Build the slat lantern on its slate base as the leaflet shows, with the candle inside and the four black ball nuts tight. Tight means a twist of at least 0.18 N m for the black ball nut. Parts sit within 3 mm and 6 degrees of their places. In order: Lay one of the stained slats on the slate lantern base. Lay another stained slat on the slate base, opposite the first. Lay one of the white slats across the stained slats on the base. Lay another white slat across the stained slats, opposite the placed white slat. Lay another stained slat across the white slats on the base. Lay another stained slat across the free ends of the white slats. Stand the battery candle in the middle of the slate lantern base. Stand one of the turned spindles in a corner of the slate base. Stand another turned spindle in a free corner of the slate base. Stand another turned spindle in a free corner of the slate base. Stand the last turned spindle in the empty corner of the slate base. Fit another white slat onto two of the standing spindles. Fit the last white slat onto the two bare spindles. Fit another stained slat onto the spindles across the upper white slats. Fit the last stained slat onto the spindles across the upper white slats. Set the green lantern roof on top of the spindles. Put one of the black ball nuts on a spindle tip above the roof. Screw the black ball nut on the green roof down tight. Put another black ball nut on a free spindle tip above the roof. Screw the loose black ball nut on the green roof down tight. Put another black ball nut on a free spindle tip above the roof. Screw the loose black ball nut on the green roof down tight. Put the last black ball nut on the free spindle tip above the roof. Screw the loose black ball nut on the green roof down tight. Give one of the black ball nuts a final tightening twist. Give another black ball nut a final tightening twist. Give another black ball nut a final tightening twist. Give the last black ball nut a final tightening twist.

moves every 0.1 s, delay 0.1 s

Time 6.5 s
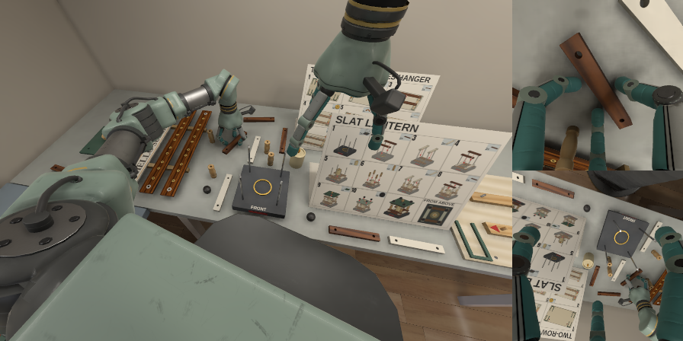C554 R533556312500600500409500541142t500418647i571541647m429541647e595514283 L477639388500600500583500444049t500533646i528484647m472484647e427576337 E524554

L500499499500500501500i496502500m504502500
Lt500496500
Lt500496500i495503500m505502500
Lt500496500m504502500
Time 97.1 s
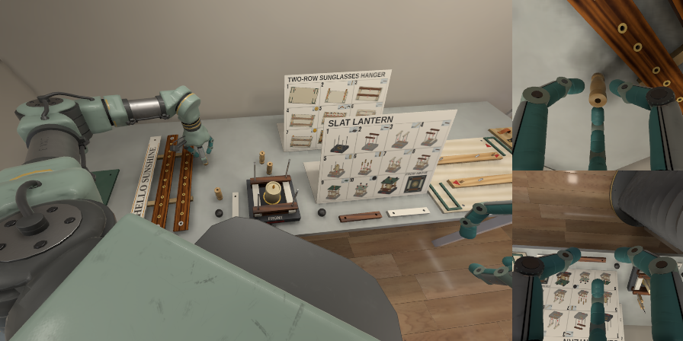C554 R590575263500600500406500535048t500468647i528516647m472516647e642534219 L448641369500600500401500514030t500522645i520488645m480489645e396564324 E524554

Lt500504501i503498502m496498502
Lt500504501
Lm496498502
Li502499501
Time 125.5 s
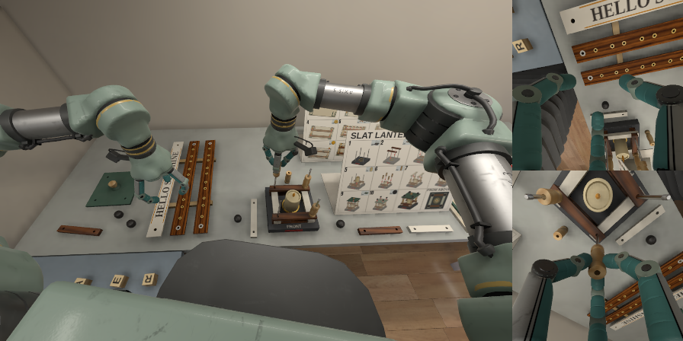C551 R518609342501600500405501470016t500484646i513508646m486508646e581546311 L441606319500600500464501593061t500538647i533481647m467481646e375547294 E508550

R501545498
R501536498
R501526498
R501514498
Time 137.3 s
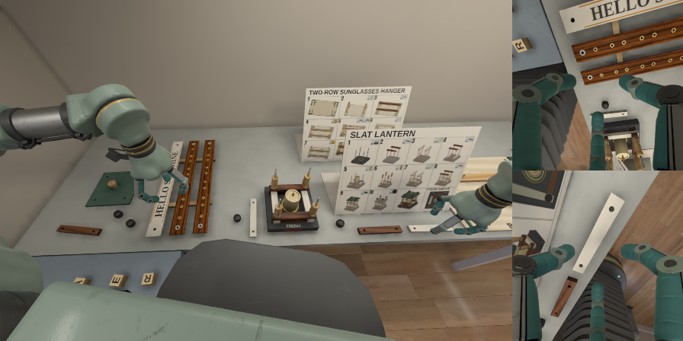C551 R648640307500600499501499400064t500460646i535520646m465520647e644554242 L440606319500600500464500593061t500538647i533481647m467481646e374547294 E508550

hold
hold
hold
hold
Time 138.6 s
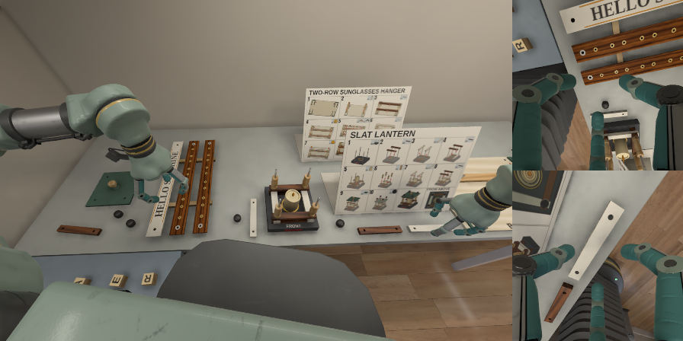C551 R649641307500600500502500400063t500461646i535520646m465520647e644554243 L441606319500600500464500593061t500538647i533481647m467481646e375547294 E508550

R499519501i496498500m505497500
R499521500500499500500t500505500i496498500m505498500
R499519499i496498500m505498500
R499514499t500504500i496498500m505498500
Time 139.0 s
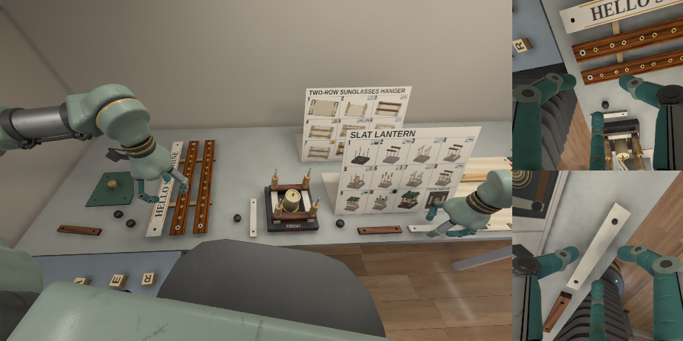C551 R649649308500600499503499400051t500467646i530517646m471517647e644557245 L441606319500600499464501593061t500538647i533481647m467481646e375547294 E508550

R499509499t500504500i496498500m504497500
Rt500504500i496498500m504497500
Rt500504500i496497500m504497500
Rt500504500i496497500m505498500
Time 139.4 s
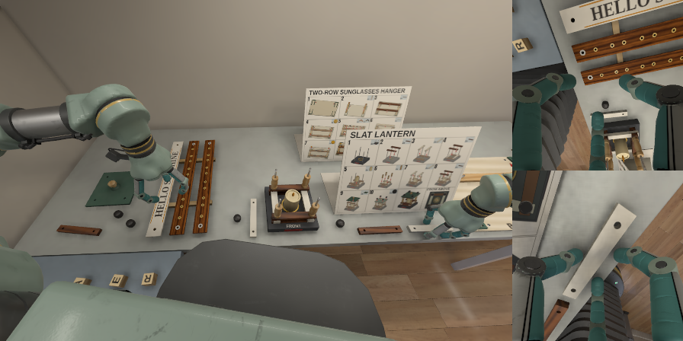C551 R649651308500600500503500400042t500471646i526515646m476514647e643558246 L441606319500600500464500593061t500538647i533481647m467481646e375547294 E508550

Rt500504500i496497500m505498500
Rt500504500i496498500m505498500
Rt500504500i496498500m504497500
Rt500502500i496498500m504497500
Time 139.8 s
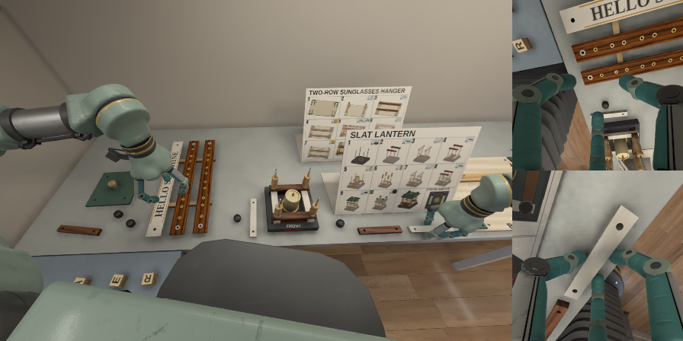C551 R649651308500600500503500400032t500476646i522513646m481512647e643558246 L441606319500600500464500593061t500538647i533481647m467481646e375547294 E508550

Rt500499500i496497500m500499500
Ri496497500
Ri496497500
Ri496497500
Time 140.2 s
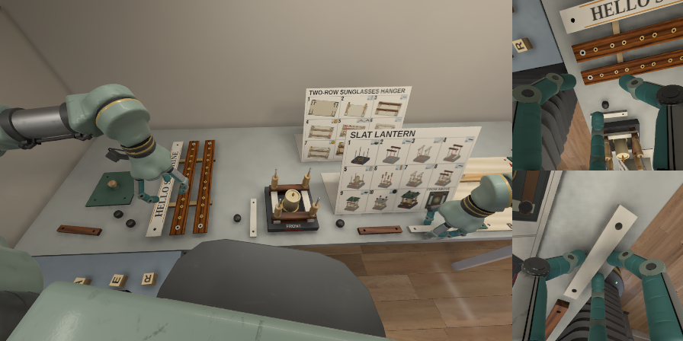C551 R649651308500600500503500400029t500474647i517511647m481511647e643558246 L441606319500600500464500593061t500538647i533481647m467481646e375547294 E508550

R499490499i495497500
R498474499500499500500t500502499i499499499m502499499
R493454501501497500500t500505498i496497497m506496497
R483438502501492500500t500507497i495496496m508495496
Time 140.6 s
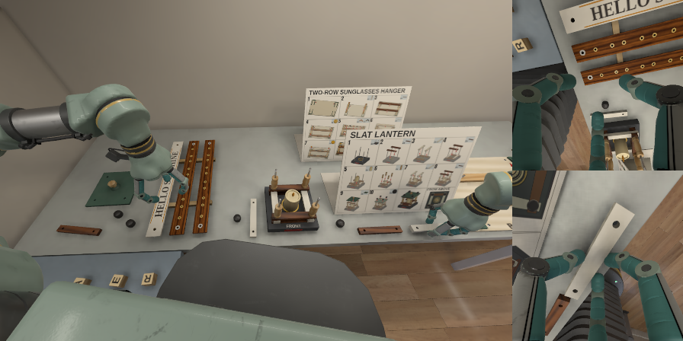C551 R648644308500600500505500400026t500474647i515509646m483511646e644555244 L440606319500600499464501593061t500538647i533481647m467481646e374547294 E508550

R470433504500488500500t500507498m506496497
R456436506499483500500i497495498m502497499
R444446509499479500500
R435456511499476500500t500506498i500495499m499497500
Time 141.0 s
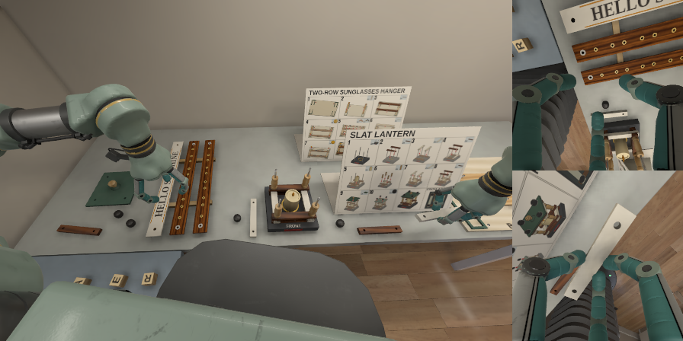C551 R635623310500600500522500403021t500475647i512509645m487510645e645549242 L441606319500600500464500593061t500538647i533481647m467481646e375547294 E508550

R429466512500475501500e492484530
R425474512500474501500e489485537
R423479511500474501500e486485542
R422483511500473500500m499496500e481488549
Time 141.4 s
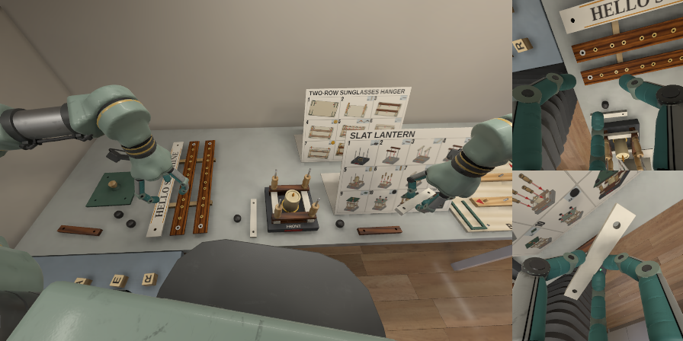C551 R613614314500600500548500412021t500475647i512509645m487509645e643545248 L441606319500600499464501593061t500538647i533481647m467481646e375547294 E508550

R423484511500473500500i501495500e476487553
R423485512500473500500e472488555
R423485512500474501500e467488556
R422485512500474501500e462487556
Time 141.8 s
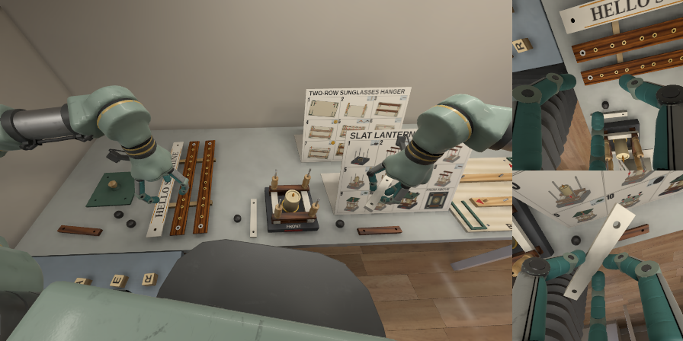C551 R583608319501600500576500435022t500475647i512508645m486509645e633539270 L441607319500600499464501593061t500538647i533481647m467481646e375547294 E508550

R422486511500473501500
R422486511500473501500
R423486511500473501500
R423487512500473501500
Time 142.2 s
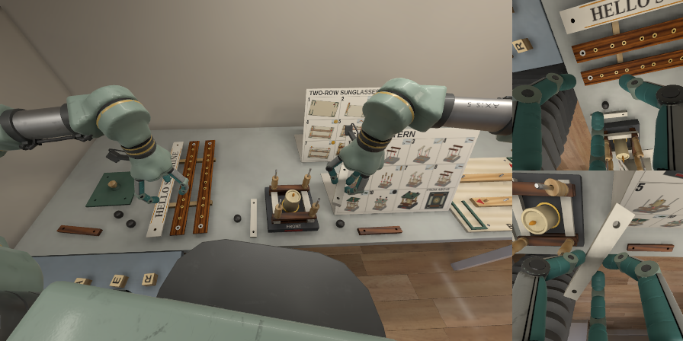C551 R559604323500600500591500459022t500475647i512508646m486509645e621535285 L441606319500600499464501593061t500538647i533481647m467481646e375547294 E508550

R424490512500473501500
R427494511500474500500
R438499509500477500500
R455506506501482501500
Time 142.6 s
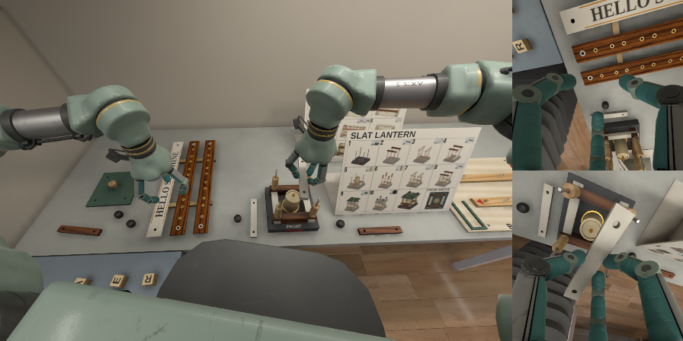C551 R531602328501600500600499494022t500475647i512508646m486509645e596532304 L441607319500600499464501593061t500538647i533481647m467481646e375547294 E508550

R473508503501488501500
R489506500
hold
hold
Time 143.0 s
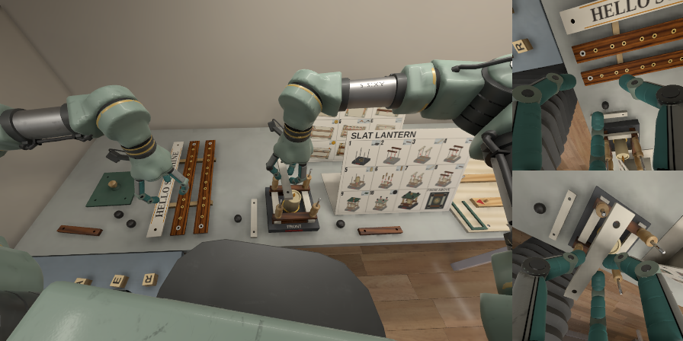C551 R524604329500600500600500504022t500475647i512508646m486509645e590533307 L441606319500600499464501593061t500538647i533481647m467481646e375547294 E508550

hold
hold
hold
hold
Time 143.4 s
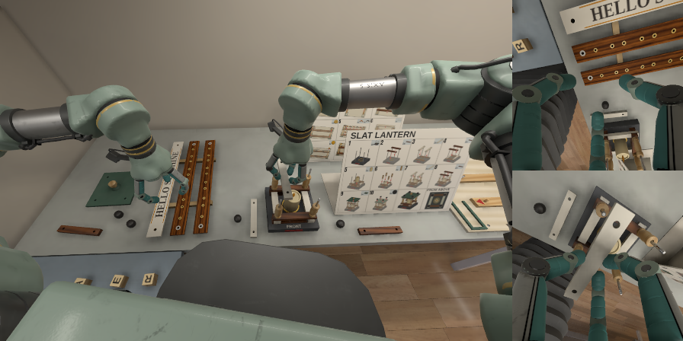C551 R523604329500600500600500504022t500475647i512508646m486509645e590533307 L441607319500600500464501593061t500538647i533481647m467481646e375547294 E508550

R503499498
hold
hold
R501499499
hold
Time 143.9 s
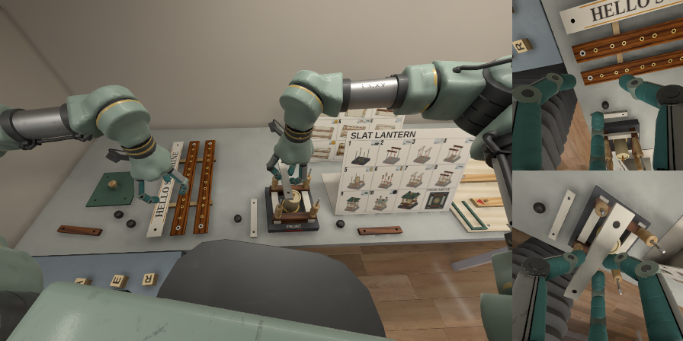C551 R524604329500600500600500504022t500475647i512508646m486509645e590533306 L441606319500600499464501593061t500538647i533481647m467481646e375547294 E508550

hold
R495503498500501501500
R489507497501502501500
R489510497501502501500
R492510498501501501500
